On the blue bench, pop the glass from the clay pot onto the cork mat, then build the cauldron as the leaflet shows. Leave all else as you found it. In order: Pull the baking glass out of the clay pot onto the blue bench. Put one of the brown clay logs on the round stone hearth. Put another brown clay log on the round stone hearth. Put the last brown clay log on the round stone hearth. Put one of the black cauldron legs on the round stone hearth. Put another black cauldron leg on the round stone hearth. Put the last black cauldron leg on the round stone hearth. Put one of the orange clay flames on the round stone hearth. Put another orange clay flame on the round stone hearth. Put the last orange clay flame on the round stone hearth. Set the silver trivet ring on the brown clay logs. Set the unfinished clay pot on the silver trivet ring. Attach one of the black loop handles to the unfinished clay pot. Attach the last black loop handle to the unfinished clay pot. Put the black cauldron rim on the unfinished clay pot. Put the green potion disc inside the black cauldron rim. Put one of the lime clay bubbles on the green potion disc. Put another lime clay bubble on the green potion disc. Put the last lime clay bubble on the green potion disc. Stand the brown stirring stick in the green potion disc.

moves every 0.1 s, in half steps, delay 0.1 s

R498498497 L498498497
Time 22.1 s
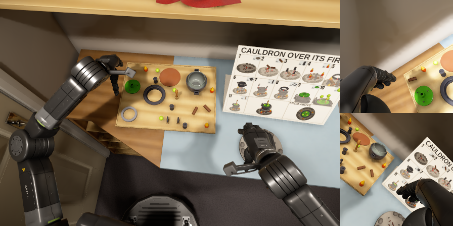C568 R546674285500600500501500600096t515488623i521606624m504606625r487607622l472604602e591638196 L442675350500600500499500400096t515512623i521394624m504394625r487393622l472396602e384664286

Lm500502500
Li498500500m500519499r500511501l500502501
Li496500500m500544485r500542494l502524507
L497498499i495500500m501554462r502563467l506554496
Lm502539457r503549448l507560468
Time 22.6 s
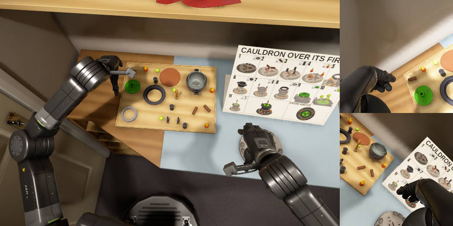C568 R546674284500600500501500600096t515488623i521606624m504606625r487607622l472604602e591638196 L442675350500600500499500400085t515512623i518395624m504429616r487425619l473412608e384664286

Li498500500m502516470l505537455
Lm501504488r501503481l501510466
Lm500501494l500500486
R497496499 Lm500500496r500500498l500498495
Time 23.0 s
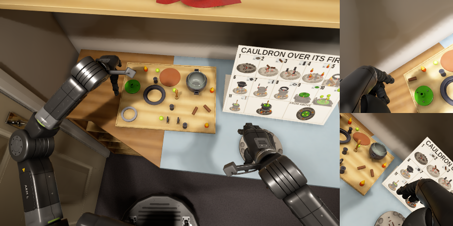C568 R546674284500600500501500600096t515488623i521606624m504606625r487607622l472604602e591638196 L442675350500600500499500400072t515512623i515395624m506456578r490460571l479462564e384664286

Rm500498500 Lm500500497r500499496l500499497
Ri498500500m500481499r500489501l500498501
Ri496500500m500456485r500458494l502476507 Lr500500498
Ri495500500m502446462r502437467l506446496 Lr500500499
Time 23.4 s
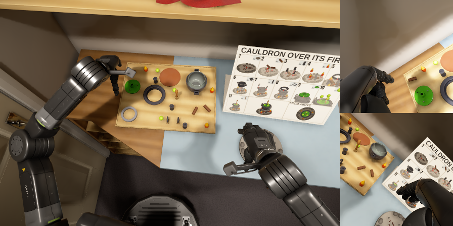C568 R546674285500600500501500600096t515488623i520606624m504593625r487598622l472602604e591638196 L442675350500600500499500400072t515512623i515394624m506456575r490460567l478461560e384664286

Rm502460457r503451448l507440468
Ri498500500m502484470l505463455
Rl501490466
Rm500499494
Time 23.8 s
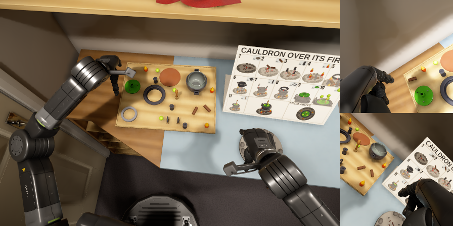C568 R546674285500600500501500600071t515488623i516605624m506544579r490540572l479537569e591638196 L442675350500600500499500400072t515512623i515394624m506456575r490460566l478461560e384664286

Rm500500496r500500498l500502495
R499498498m500500497r500501496l501501497
R504498500501502502500
R512496505503504505500r500500498
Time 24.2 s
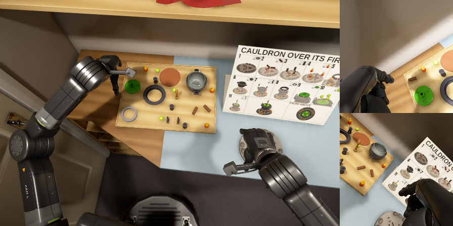C568 R546674285500600500501500600072t515488623i515606624m506544575r490540569l479539561e591638196 L442675350500600500499500400072t515512623i515394624m506456575r490460566l478461560e384664286

R521494509505508509500r500500499
R531494514509510511500
R539496519508512514500e524552502
R542500524508514518500e527562510
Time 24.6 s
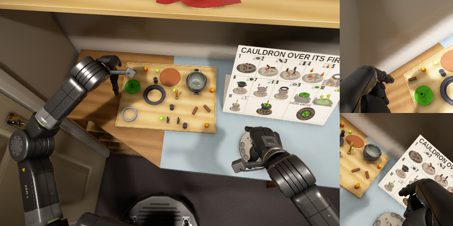C568 R552674288493600505507496600072t515488623i515606624m506544574r490540566l479539560e595647196 L442675350500600500499500400072t515512623i515394624m506456575r490460566l478461560e384664286

R545504530509514520500e526568513
R546510536509514520500e525574523
R541518543508514521500e523578535
R533526553505512520500e519580549
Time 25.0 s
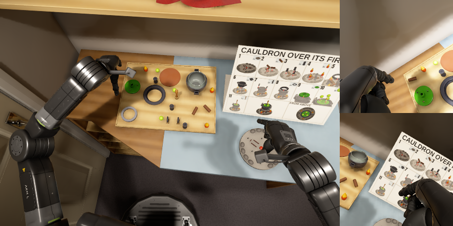C568 R561676295478597512518492598072t515488623i515606624m506544574r490540566l479539560e600662200 L442675350500600500499500400072t515512623i515394624m506456575r490460566l478461560e384664286

R520532562502510520500e514578564
R504536571501508518500e506574578
R488532579501506513500e499566586
R470532584499502510500e489550597
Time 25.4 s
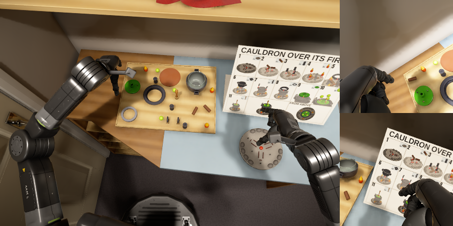C568 R564683310465592515526494596072t515488623i515606624m506544574r490540566l479539560e602678216 L442675350500600500499500400072t515512623i515394624m506456575r490460566l478461560e384664286

R450524586496500505500e479532607
R435520584493498500500e470516612
R422512577492498498500e464498606
R417504564489500493500e459482597
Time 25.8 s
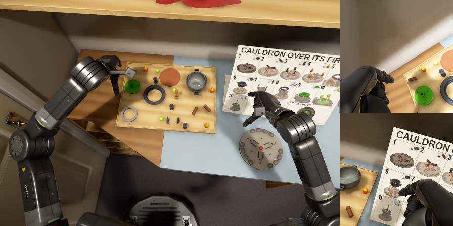C568 R556688326462592512525498597072t515488623i515606624m506544574r490540566l479539560e598683234 L442675350500600500499500400072t515512623i515394624m506456575r490460566l478461560e384664286

R416496551487502489500e453468594
R421490539487506485500e450456582
R427486530487508482500e446444575
R438478524489510481500e449440560
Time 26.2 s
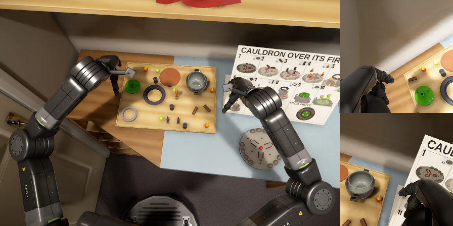C568 R539689338468595502527506596072t515488623i515606624m506544574r490540566l479539560e588676254 L442675350500600500499500400072t515512623i515394624m506456575r490460566l478461560e384664286

R450476517492512479500e450440550
R458470515496514477500e450438541
R468468509499514478500e453442531
R476468507500514479500e457448525
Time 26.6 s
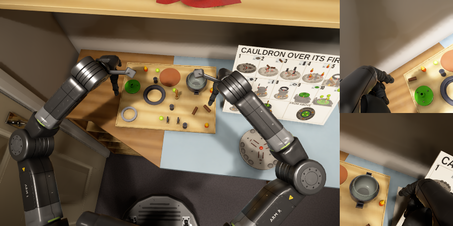C568 R529684343483599498536508593072t515488623i515606624m506544574r490540566l479539560e578663265 L442675350500600500499500400072t515512623i515394624m506456575r490460566l478461560e384664286

R482470506501512481500e462454518 Le500502500
R488470503503510485500e468458512
R491478501503508489500e475474510
R496484500500506493500e486484504
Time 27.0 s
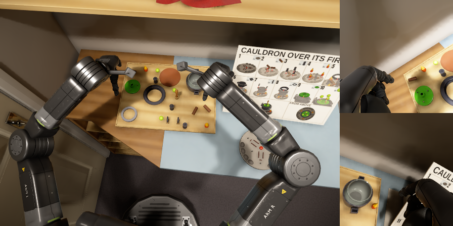C568 R525679344497600499545502589072t515488623i515606624m506544574r490540566l479539560e570653268 L442675350500600500499500400072t515512623i515394624m506456575r490460566l478461560e384664286

hold
hold
hold
hold
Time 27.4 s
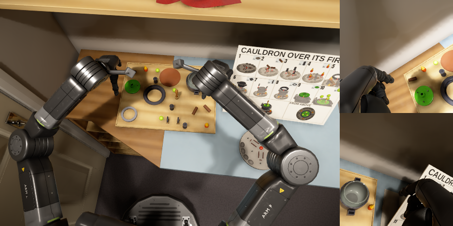C568 R525677344500600500547501588072t515488623i515606624m506544574r490540566l479539560e568651269 L442675350500600500499500400072t515512623i515394624m506456575r490460566l478461560e384664286

hold
R498496497
L502498496500502500500t500497501i500502501
L525506495505510504500t500492502i500508502
L550514494509520508500t500489501i500512501
L564522495511528512500t500488500i500511500
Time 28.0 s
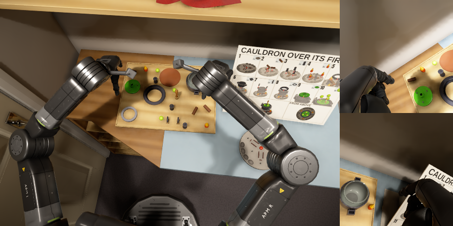C568 R525677344500600499547501588072t515488623i515606624m506544574r490540566l479539560e568651269 L445676350498600502494502400063t515507625i515402626m506456575r490460566l478461560e386665287

L568528493513532511500t500490500i500507499
L563530494514534513500t500489500i500508500
L559526494514534513500t500488500i500512500
L553524492514534513500t500489500i500511500
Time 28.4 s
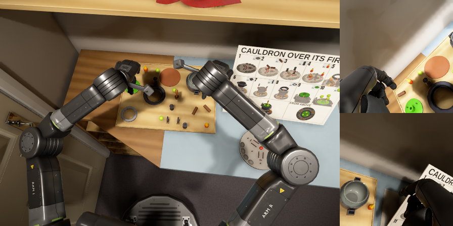C568 R525677344500600499547501588072t515488623i515606624m506544574r490540566l479539560e568651269 L457682350491599511474509404046t515494625i515412626m506456575r490460566l478461560e390668288

L553526492514534513500t500490500i500510500
L550524494514534513500t500491500i500505500
L549524493514534513500t500498500i500505500e514510504
L545522495514534513500t500498500i500504500
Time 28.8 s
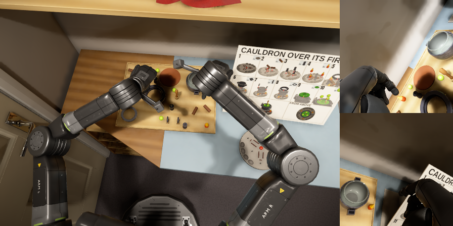C568 R525677344500600499547501588072t515488623i515606624m506544574r490540566l479539560e568651269 L469687349486596524450514415026t515481625i515425626m506456574r490460566l478461560e394671289

R497492499t500503501i500498501 L547522494514534513500t500497499i500505499l501500499
R495468503502502499500t500505501i500496501 L546522492514534513500t501486497i501514497m500500497r500500498l501500498
R491450512502506499500i500495501 L546524492516534512500t500498500i500503500m500500499r499500500l501500500
R480468542500510500500t500505501i500496501 L543522494516534512500i499496501m500500501r500500501l500500501
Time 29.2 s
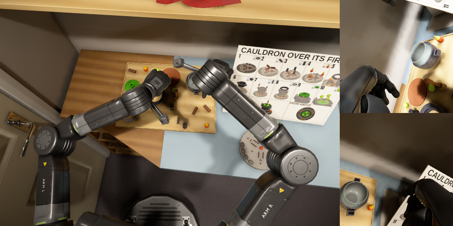C568 R525673345500600500548500588065t515492624i515600625m506544574r490540566l479539560e565648270 L481693349485590540426516434012t516472623i516436624m506456573r490460565l479461559e398674290

R469508571500512500500t500509502i500494501m500500499r500500499l500500499 L544524496514534513500t499506501r500500501l500500501
R467550579502512499500t500502500i500504499m501500500 L546524496514534513500
R470576573502514499500t500505501i500501500m500500499e438526540 L548526495514536513500
R477590560502514499500t500515501i500490501m500500497r500500498l500500498 L549526493514534513500
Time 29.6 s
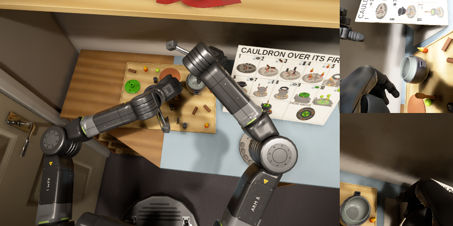C568 R519677359500600499556501583057t515498625i516595627m507544574r490540566l479539559e551651279 L491698348488584553411514457020t515478624i515429626m506456574r490460566l479461560e402677291

R480594546502514499500t501528501i501475502r500500497l500500497 L550524494514534513500e527506503
R485588530502512499500t501524500i501478501m500500497r500500497 L553526495514534513500e531504501
R489578518502508499500t499486499i499515498m500500503r500500502l500500502 L555528496514534513500
R495556507503504501500t499474498i499524497m500500502r500500502l500500502 L557532495514532513500
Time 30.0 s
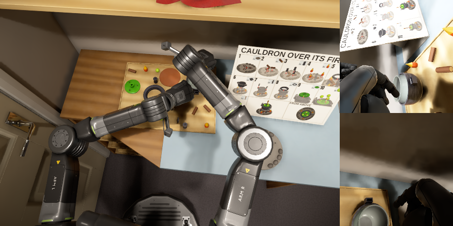C568 R516697369500600499563500578021t516522626i516573629m506544571r490540563l479539557e545659284 L502704348495577563402508482020t515478624i515429626m506456574r490460566l479461560e409678291

R498538501503504501500m500500502r500500502 L554532497513530511500
R499516498m500500501r500500501l500500501 L544528500509524508500
L531520501507516505500e527498498
L514510501504508502500e513492499
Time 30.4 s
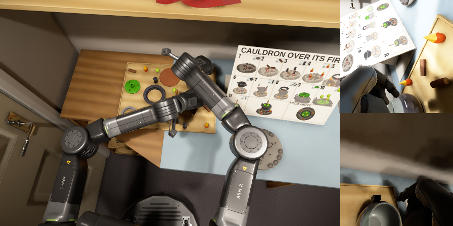C568 R516704370500600500565500576057t515496625i515593627m506544573r490540565l479539559e545662285 L513710348501572569400501501020t515478624i515429626m506456574r490460566l479461560e415680291

hold
hold
hold
L498496497
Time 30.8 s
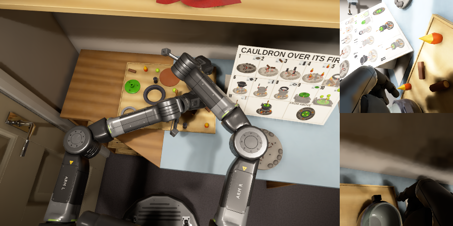C568 R516704370500600501565500576058t515496624i515593627m506544574r490540566l478539559e545662285 L515712349503571570400500504020t515478624i515429626m506456574r490460566l479461560e416679291

hold
L498496497
R497496495 L497494495
hold
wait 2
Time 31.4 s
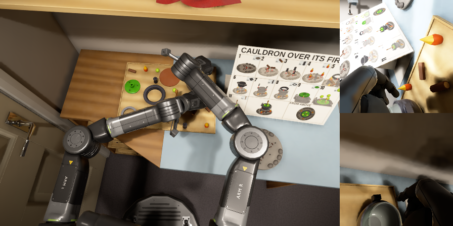C568 R516704369500600501565500576058t515496624i515593627m506544574r490540566l478539559e545662285 L515711348503571570400500504020t515478624i515429626m506456574r490460566l479461560e416679291

R499516498499498498500 L498508508
R500532500 L498520520
R500536500 L498524524
R499524498t500502500i500506498 L499518519
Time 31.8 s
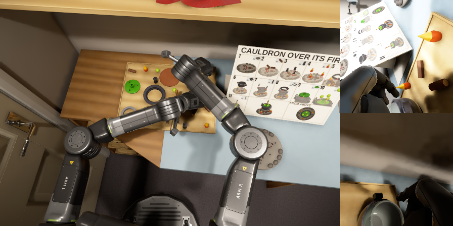C568 R516708369501600500564500577058t515496624i515593627m506544574r490540566l478539559e546665285 L515714351503571570400500504020t515478624i515429626m506456574r490460566l479461560e418681291

R498510497500500500500t500505500i500504498 L498512513
L498508508
Rt500504500
R497498499t500504500
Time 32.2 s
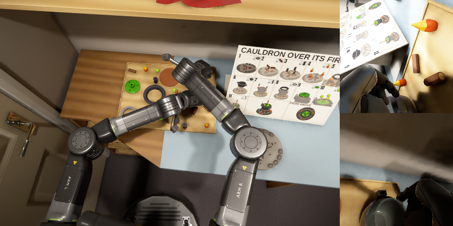C568 R516711369500600500564500577053t515500625i515593627m506544574r490540566l478539559e546666285 L515717354503571570400500504020t515478624i515429626m506456574r490460566l479461560e419682290

Rt500504500
Rt500504500i500509498 Lt500495500i500506500
Rt500504500
Rt500504500 L498498497t500495500i500506500
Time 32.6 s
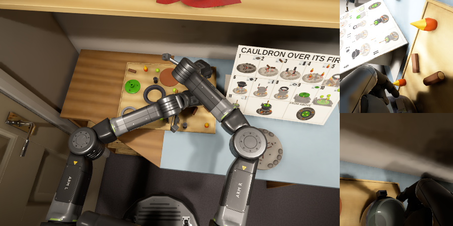C568 R516711370500600500564500577050t515504624i515595627m506544574r490540566l478539559e546666285 L515717354503571570400500504019t515477624i515430626m506456574r490460566l479461560e419682290

Rt500505500i500497501 Lt500496500i500506500
Rt501519499i500480503m500500498r500501498l500500498 Lt500497500i500506500
Rt502535494i501463501m500500497r500500497l501500497 L497498499t500496500i501507500
Rt503545488i503454496m500500497 Lt500496500i500501499
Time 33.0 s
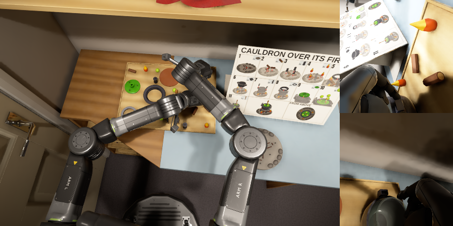C568 R516711370500600500564500577045t516509625i515593627m506544573r490541565l478539558e546666285 L515717354503571570400500504009t515471624i515438626m506456574r490460566l479461560e419683290

Rt502546488i503458496m500500497r500500497l501501498 Lt500501500i500502499
Rt502548486i503458495m500500497r500500497l500500498 Lt501485495i503519493m500500498r500500498l500500499
Rm500500497l500500498 Lt503469487i507535484m500500497r500500497l500500497
Rm500500497r500500497l500500498 Lt506459477i510543473m500500497r500500497l501500497
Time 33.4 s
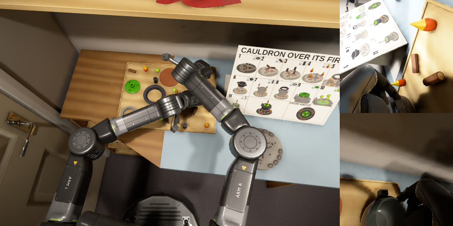C568 R516711370500600500564500577043t516510625i515590628m506544569r491540561l479540556e546666285 L515717354503571570400500504006t515469624i515439626m506456574r490460566l479461560e419683290

Lm500500497r500500497
Ri504457495m500500497r500501497l500501498 Lt506459478m500500497r500500497l501499498
Lm500500497r500500497l500500498
Lt505461479i510544473m500500497r500500497l500500498
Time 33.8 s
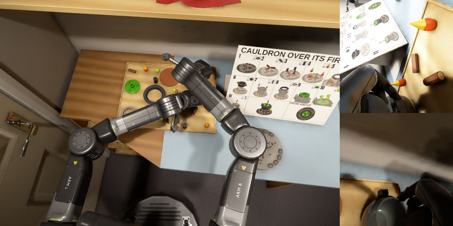C568 R516711369500600499564500577042t516510625i515591628m506544566r491540558l479540553e546666285 L515717355503571570400500504004t516466623i515440626m506456570r490460562l479461556e419683290

Rm500501498r499501499l500501499 Lm500500497r500500497l500500498
hold
R501494497 Lm500500497r500499498l500499498
R501490497r500501499
R499484498 Li510544472m500500497r500499498l500499498
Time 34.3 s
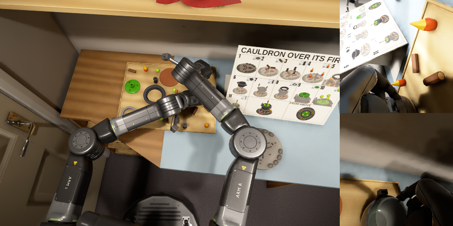C568 R516711369500600499564500576043t516510625i516591628m506545563r490542557l478542552e546666285 L515717354503571570400500504004t515466623i515439626m506456566r490460558l479460553e419683290

R499480498
R497474499
R498470497 Lm500499499r499498499l500499500
R498464497e489480502
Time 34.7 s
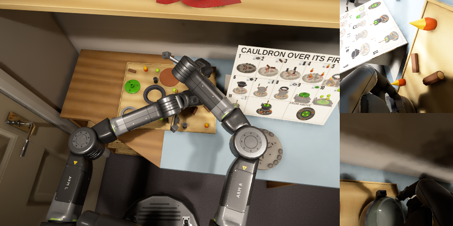C568 R516707370500600500564500577042t514510625i517591628m506545563r490542556l478542551e546664285 L515717355503571570400500504004t514466623i515439626m507456563r490459556l478459551e419683290

R498456497t506545487r500501499l500500499
R496450498
R498452497
R499464498
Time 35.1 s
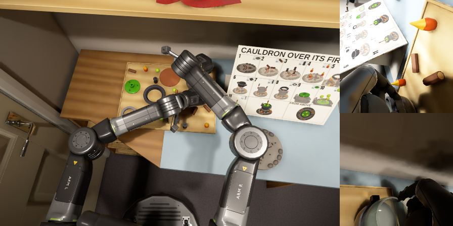C568 R516700369500600500564500577042t514511625i517591628m506545563r490543556l478542551e544660285 L515717355503571570400500504004t515466623i515439626m507455562r490457556l478458551e419683290

R499480498
hold
Rt507545487
hold
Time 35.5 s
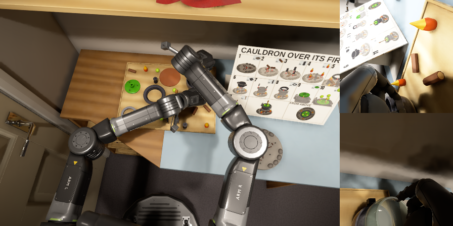C568 R516695370500600500564500577042t514511625i517591628m506545563r490543555l478542551e544658284 L515717355503571570400500504004t515466623i515439626m507455562r490457556l478458551e419683290

Lt503479492i504525490
Lt500501500i500501500
Li499499500
Lt501501500i497498500
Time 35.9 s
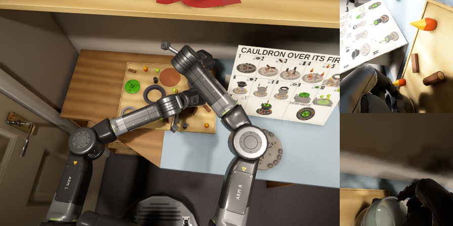C568 R516695370500600500564500577043t517510625i517591628m506545563r490543555l478542551e544658284 L515717354503571570400500504006t514467624i519439626m507455562r490457556l478458551e419683290

Lt500501499i499498499
Lt500502499i499498499
Lt500508500i499492499m500501504r500501504l501502502
Lt500509501i499491500l500501503
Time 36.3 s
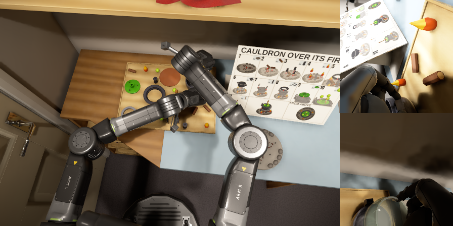C568 R516695370500600500564500577043t517510625i517591628m506545563r490543555l478542551e544658284 L515718355503571570400500504011t515471623i516435625m507455563r490457556l478458551e419683290

Lm500501508r500503504l500502505
Li500498500m500501507r500501505
Lm500500506r500501505
Lm500500502r500500504l501500502
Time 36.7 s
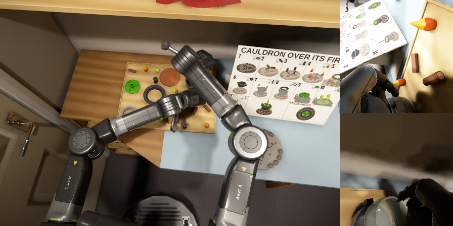C568 R516695370500600500564500577043t517510625i517591628m506545563r490543555l478542551e544658284 L515717355503571570400500504022t515479624i515427625m507457571r490460561l478461556e419683290

L498492492m500500502
L498480480l501500502
L496464470r500500501
L496448461
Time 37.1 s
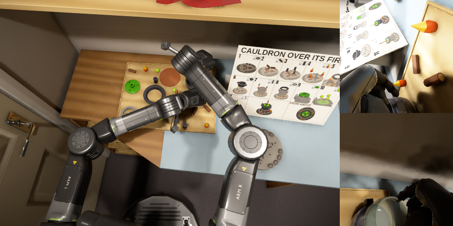C568 R516695370500600500564500577043t517510625i517591628m506545563r490543555l478542551e544658284 L515716353503571570400500504022t515479624i515428625m507457574r490460565l479461558e418682290

L488450459507498505500l500500501
L475474464520494514500
L464486470528488516500e479478500
L462482474530486513500e479480500
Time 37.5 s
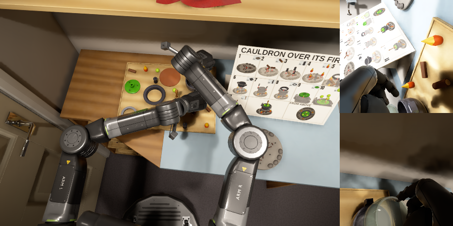C568 R516695370500600500564500577043t517510625i517591628m506545563r490543555l478542551e544658284 L511708345497564577400494501022t515479624i515428625m507457574r490460566l478461559e413676291

L463468475534484506500
L463460475534484499500
L466452473533484493500
L468448472532484491500
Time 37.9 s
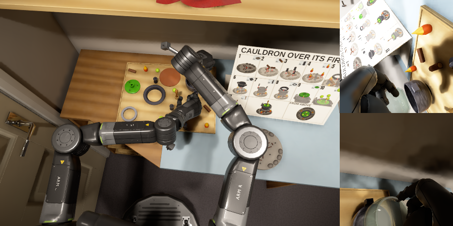C568 R516695370500600500564500577043t517510625i517591628m506545563r490543555l478542551e543658284 L503700341486544589401493488022t515479624i515428625m507457574r490460566l478461560e408674291

L467446471531484486500
L466444469529486483500
L466444464527486480500
L463442464528486477500e486498499
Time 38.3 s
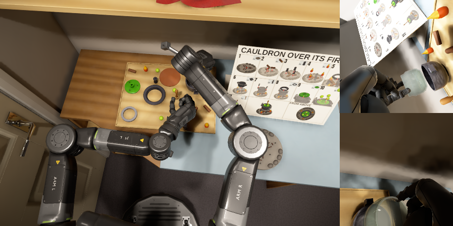C568 R516695370500600500564500577043t517510625i517591628m506545563r490543555l478542551e544658284 L497690335481528594403506479022t515479624i515428625m507457574r490460566l478461560e405674291

L462442462527488475500
L463444459524490474500
R487490501500498500500 L460446458523490473500
R468480509500494500500 L459448457522492471500
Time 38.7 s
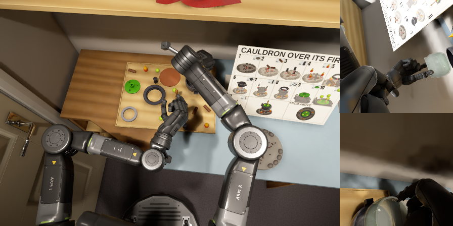C568 R516695370500600500564500577043t517510625i517591628m506545563r490543555l478542551e543658285 L488676327476512596409531474022t515479624i515428625m507457574r490460566l478461560e401675291

R445482520500486500500 L456450456521492469500
R420498530502478499500 L454454457520492467500e490502499
R405518536502472499500 L454456457519494468500
R402532538502470499500 L453458455518496467500
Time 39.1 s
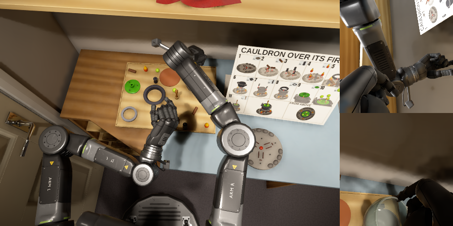C568 R506694374500600500557500582043t517510625i517591628m506545563r490543555l478542551e533658287 L480667319474504596419553475022t515479624i515428625m507457574r490460566l478461560e398676290

R417542532503474501500 L461468465513496474500
R437552523501478502500
R464550514501484502500
R484542505503490501500 L503498498
